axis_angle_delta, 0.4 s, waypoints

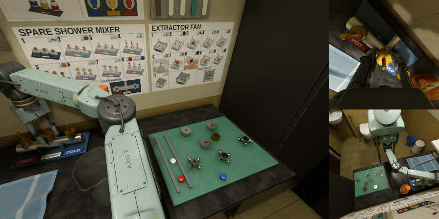R 751 336 86, 0 0 -100, 73 -68 0, 40. Base. Head -13 34. Camera 242 -21 489, 80 -19 -57, -23 -97 0

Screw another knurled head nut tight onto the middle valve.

position: 0.0 0.0 0.0; rotation: -0.01 0.04 -1.00 0.1; gripper: 2.5
head: 0.1 0.0
